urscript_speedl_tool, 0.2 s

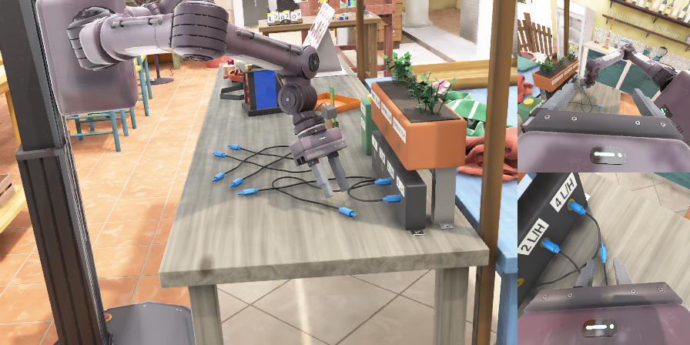R 124 490 1150, 31 85 -43, -80 0 -59, 34. L -43 107 1615, 15 19 -97, -97 -18 -18, 110. Base. Camera 1342, -3 36 93, 100 8 0

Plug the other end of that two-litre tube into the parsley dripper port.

speedl(in_tool([-0.021, 0.004, 0.064, 0.03, 0.00, -0.05]), a=5) # right
rq_move(187) # right
speedl(in_tool([0.000, 0.000, 0.000, 0.00, 0.00, 0.00]), a=5) # left
rq_move(0) # left
set_base([0.000, 0.000, 0.00])
